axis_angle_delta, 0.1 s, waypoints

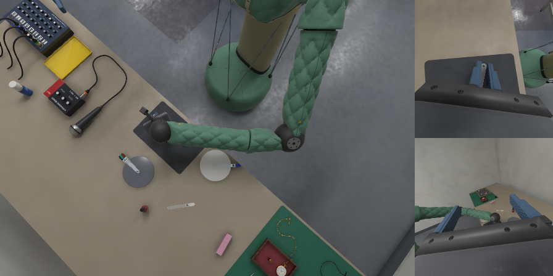R 674 -131 537, 23 97 -7, 97 -23 -3, 110. L 730 49 18, -14 -60 -79, -97 23 0, 12. Camera 773 435 1071, -14 -13 -98, -72 69 1

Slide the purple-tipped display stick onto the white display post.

right position: 0.0 0.0 0.0; rotation: -0.84 -0.54 0.03 0.1
left position: 0.0 0.0 -0.2; rotation: -0.24 0.54 -0.81 0.6; gripper: 0.0
